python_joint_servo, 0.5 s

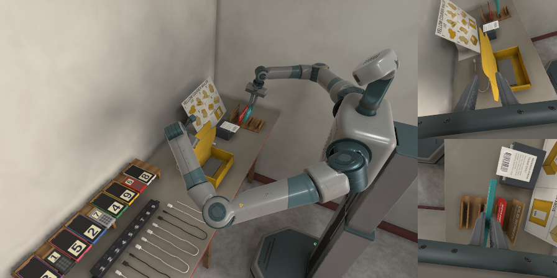R joints 67 69 -72 99 78 -82 -58, 586 -503 171, 12 -1 -99, 99 -6 12, 11. L joints 65 36 -48 87 94 -79 -55, 705 121 309, 12 -68 -73, -98 4 -20, 40. Torso joints 844. Base. Camera 253 928 1096, 31 -70 -64, -91 -42 2
right.servo_j([1.168, 1.212, -1.251, 1.727, 1.353, -1.431, -1.010])
right.gripper.move(0.011)
left.servo_j([1.135, 0.627, -0.844, 1.523, 1.640, -1.381, -0.960])
left.gripper.move(0.040)
torso.move(0.844)
base.move(0.000, 0.000, 0.000)

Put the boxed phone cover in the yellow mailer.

right.servo_j([1.193, 1.075, -1.283, 1.968, 1.192, -1.445, -0.630])
right.gripper.move(0.000)
left.servo_j([1.135, 0.627, -0.845, 1.524, 1.639, -1.380, -0.960])
